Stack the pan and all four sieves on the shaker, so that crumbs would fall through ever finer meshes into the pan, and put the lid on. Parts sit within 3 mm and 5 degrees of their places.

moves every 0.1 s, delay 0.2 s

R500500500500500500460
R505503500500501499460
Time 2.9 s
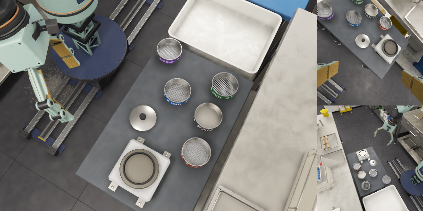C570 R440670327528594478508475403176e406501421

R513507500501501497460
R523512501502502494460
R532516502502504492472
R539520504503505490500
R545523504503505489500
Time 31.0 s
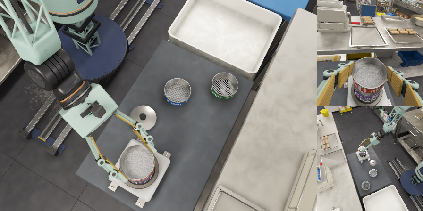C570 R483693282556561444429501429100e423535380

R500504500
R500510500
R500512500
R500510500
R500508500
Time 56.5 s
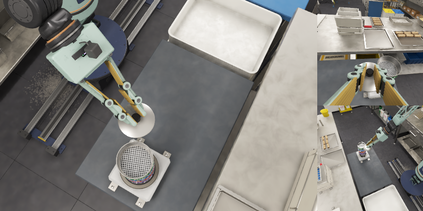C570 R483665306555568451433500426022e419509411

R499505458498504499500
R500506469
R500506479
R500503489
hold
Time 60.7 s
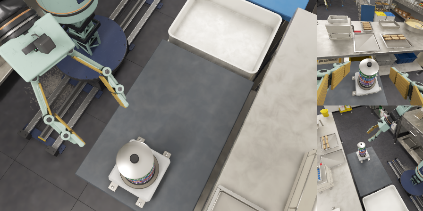C570 R465648300552566446429500430120e408502420

hold
hold
hold
hold
hold
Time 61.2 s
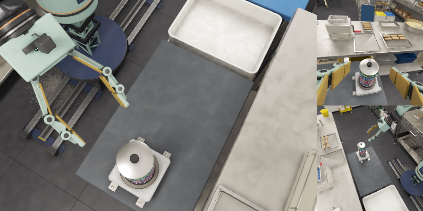C570 R466648300552566447429500430120e408502420

hold
hold
hold
hold
hold
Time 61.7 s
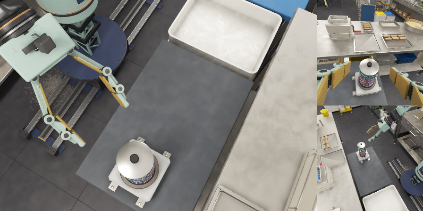C570 R466648300552566447429500430120e408502420

done
